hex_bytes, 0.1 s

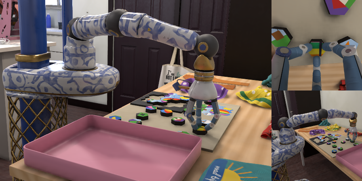R 219 347 951, 1 100 0, 88 -1 47, 27, tips 0 -20 145, 19 11 146, -20 11 145. Base. Camera 382, 1 24 97, 100 -3 0

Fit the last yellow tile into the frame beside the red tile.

8008047D9800800800EA080080C7FC7EA7F17F381A7EF7F9800800800
